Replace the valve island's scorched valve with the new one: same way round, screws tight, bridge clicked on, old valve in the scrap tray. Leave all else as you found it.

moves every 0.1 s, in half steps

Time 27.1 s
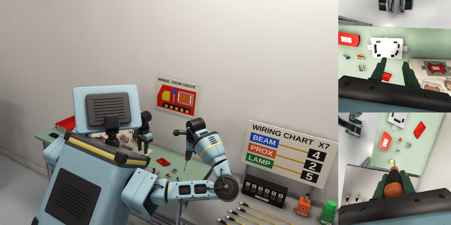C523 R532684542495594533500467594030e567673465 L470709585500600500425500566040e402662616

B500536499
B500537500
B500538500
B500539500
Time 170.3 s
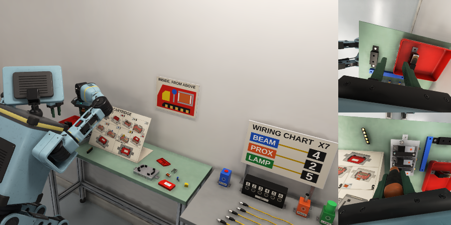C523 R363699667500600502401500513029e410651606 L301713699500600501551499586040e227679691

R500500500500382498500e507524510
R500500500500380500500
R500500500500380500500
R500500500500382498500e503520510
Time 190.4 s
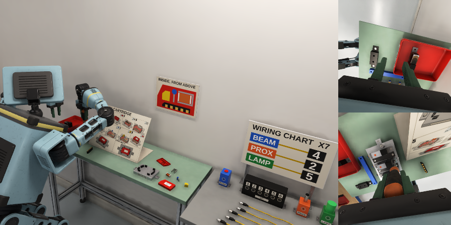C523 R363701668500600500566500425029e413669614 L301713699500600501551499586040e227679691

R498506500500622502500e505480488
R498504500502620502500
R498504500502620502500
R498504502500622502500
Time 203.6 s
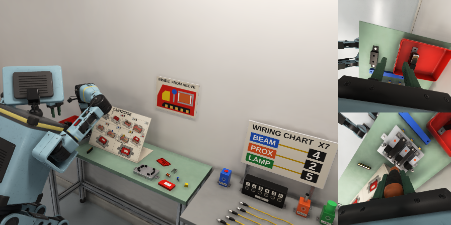C523 R363701667501600500460500592029e408647605 L301713699500600501551499586040e227679691

R502504502500538502500e506512504
R500504502500566500500
R500504502500580500500e504508502
R500504500502584500500
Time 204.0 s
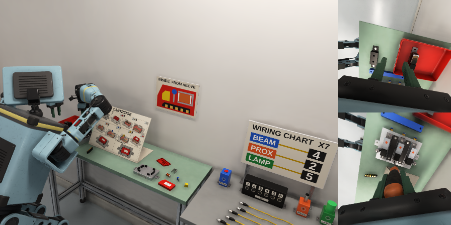C523 R363701667501600500503500600029e408648606 L301713699500600501551499586040e227679691

R500504500502586502500
R500504500500582502500
R500504502500554500500
hold
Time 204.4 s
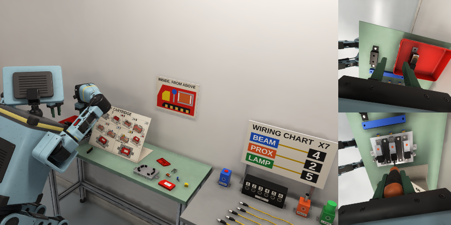C523 R363701667501600501544499590029e407646605 L301713699500600501551499586040e227679691

R502504500
hold
hold
R500492502498498500500
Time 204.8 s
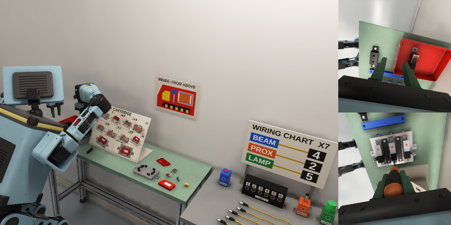C523 R363701667501600500543500590029e407646605 L301713699500600501551499586040e227679691

R498476502498490500500
R498444500500490500500
R498428500502486500500
R494436504500454498500
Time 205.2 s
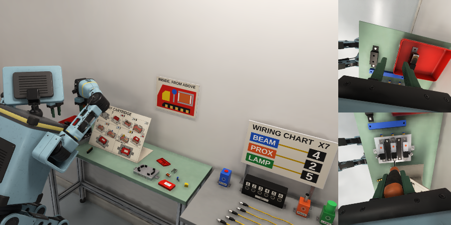C523 R362690668500600501533499594029e405643604 L301713699500600501551499586040e227679691

R490458505498418498500
R490482507498398500500
R490496507500392500500
R488500507500388500500
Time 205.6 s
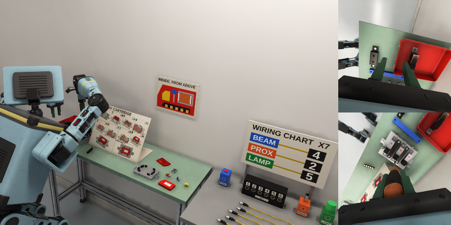C523 R360686669501600500458500591029e404646608 L301713699500600501551499586040e227679691

R488500507500388500500
R488502507500390500500
R488502507500390500500
R488500507500388500500
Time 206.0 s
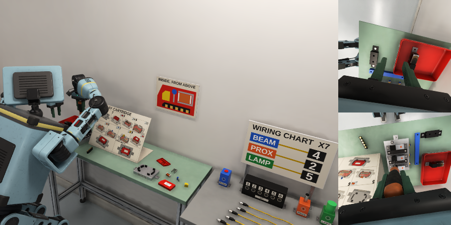C523 R357686671500600501402500520029e403653613 L301713699500600501551499586040e227679691

R488500507500388498500
R488502507500390498500
R488502507500388500500
R488500507500386500500e489512513
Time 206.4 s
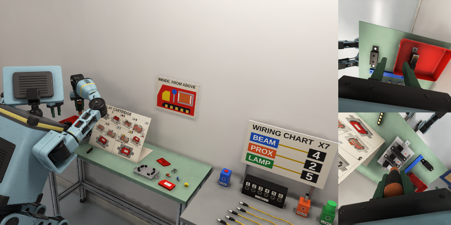C523 R355686672500600501414501449029e401656616 L301713699500600501551499586040e227679691

R488500507500388500500e487510513
R488500507500388500500e487514515
R488500507500390500500e487512513
R488500507500390500500
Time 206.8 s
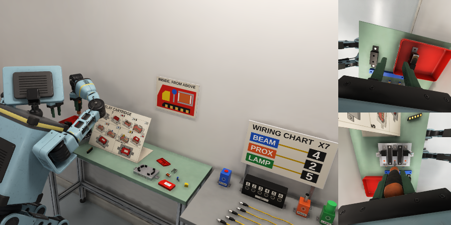C523 R352686674500600501480501402029e399659619 L301713699500600501551499586040e227679691

R488502507500388500500
R490502507500386500500
R488500507500388500500
R488500507500392498500e486496503
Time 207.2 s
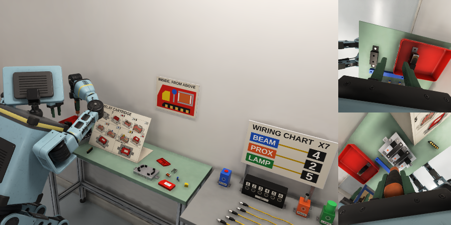C523 R349687676499600500560501420029e396662621 L301713699500600501551499586040e227679691

R488500507500394498500e484486501
R488500507500390500500
R488500507500390500500
R490500507500392500500e488484497
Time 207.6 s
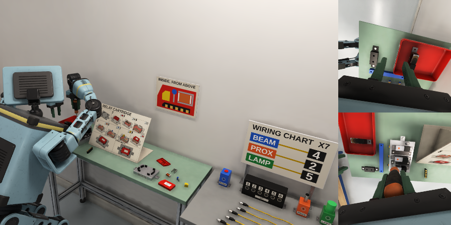C523 R347687677500600500599500489029e392662623 L301713699500600501551499586040e227679691

R490502507500396500500e490476491
R492512506502416500500e496494500
R494530504502438500500e506514504
R498538502500466500500
